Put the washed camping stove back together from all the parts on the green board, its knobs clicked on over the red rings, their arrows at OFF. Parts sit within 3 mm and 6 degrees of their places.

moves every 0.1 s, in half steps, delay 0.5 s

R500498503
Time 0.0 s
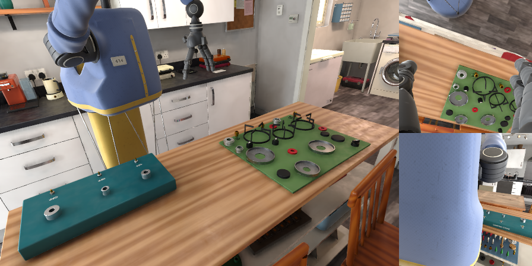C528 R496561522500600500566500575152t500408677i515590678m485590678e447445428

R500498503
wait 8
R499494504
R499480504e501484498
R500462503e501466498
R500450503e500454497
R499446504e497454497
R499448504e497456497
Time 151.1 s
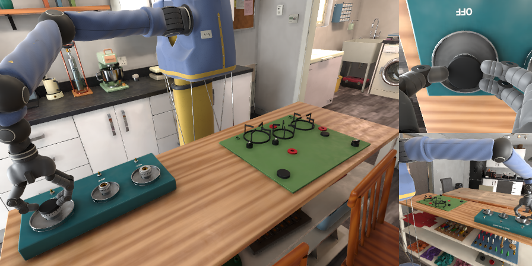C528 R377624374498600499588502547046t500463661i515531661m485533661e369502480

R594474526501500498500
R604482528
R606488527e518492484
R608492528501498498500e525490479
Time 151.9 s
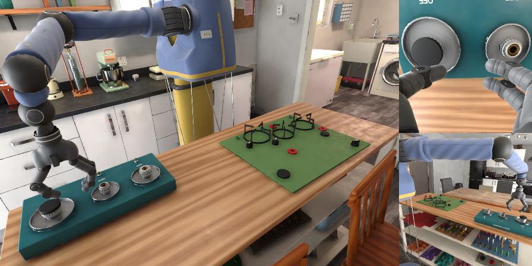C528 R398615380499600499588501547057t500460666i515539667m485540667e367502482

R607498530
R607496530
R606496529501498498500
R606496529
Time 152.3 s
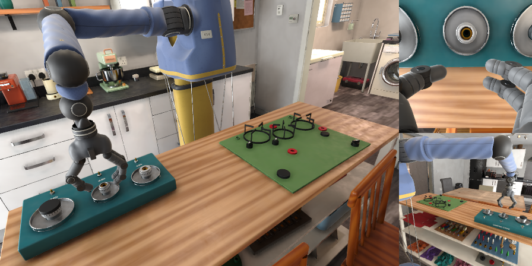C528 R421614385499600499588501548057t500460665i515539667m485540667e370499479

R608496528500498500500e554492464
R608496528e556490464
R608496528e558492465
R606496527501498498500e560496466
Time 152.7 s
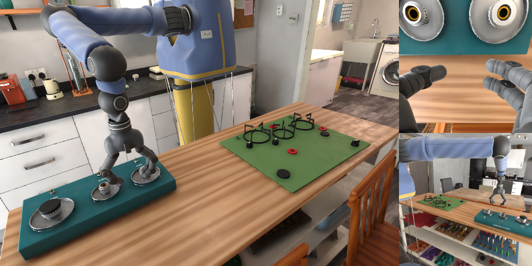C528 R444614391500600499587501549057t500460665i515539667m485540667e377497474

R606496527e564494466
R606496529
R607496530500498500500
R607496530
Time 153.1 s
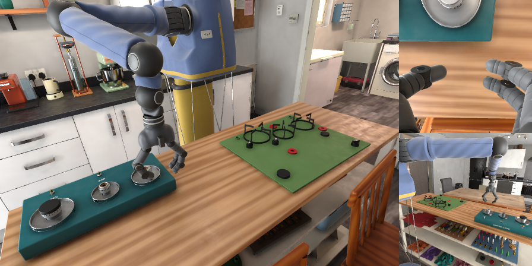C528 R467614397499600499587501550057t500460665i515539667m485540667e388495466

R606496527
R606496527501498498500e577500472
R606496527e581498474
R608496528e582498476
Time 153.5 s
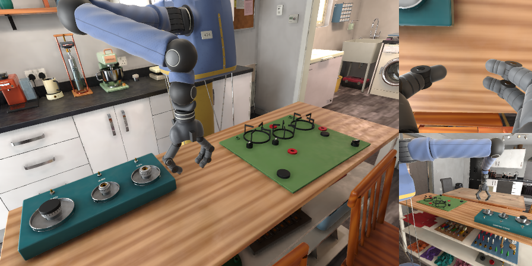C528 R490614402500600500586500551057t500460665i515539667m485540667e402494459

R607498530500498500500e585506478
R607496530e591504480
R606498529e589504484
R606500527498498499500e590510487
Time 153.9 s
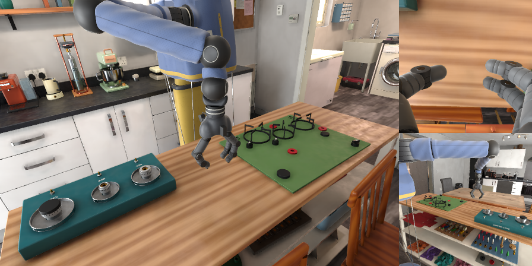C528 R513614408500600500585500552057t500460665i515539667m485540667e418493453

R606506527e591516489
R604514528e598514493
R602526528501498498500
R598536526
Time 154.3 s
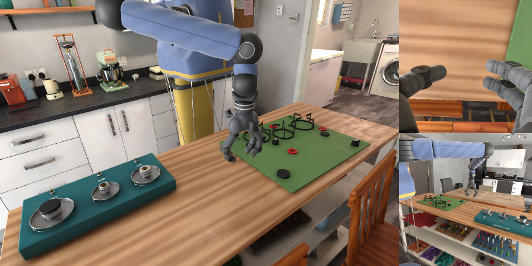C528 R536614414499600500585500553057t500460665i515539667m485540667e437493448

R584556524498498499500
R569568519
R542570513e552548502
R518560508e530536501
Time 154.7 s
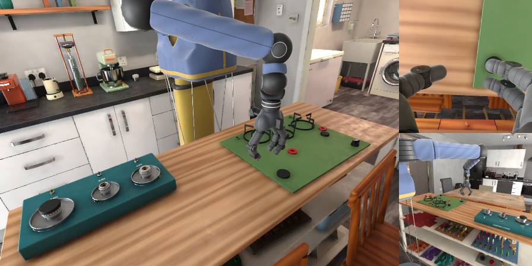C528 R558617419499600500584501554057t500460665i515539667m485540667e457494446

R505540504
R498526504
hold
R501500503
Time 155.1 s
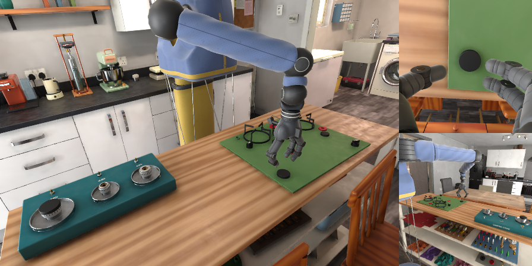C528 R576632423499600500584501555057t500460665i515539667m485540667e478504446

hold
hold
R501504503t500502498i500495494m500495494
R500510504t500505493i500495493m500494493
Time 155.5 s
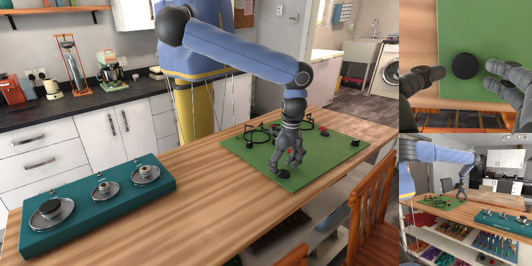C528 R576639424500600500584500555057t500460665i515539667m485540667e480508446

R500516504i500495495m500495495
R501518503t500503496i500496498m500496498
R501514503i500496500m500495500
R501508503t500501500i500495500m500495500
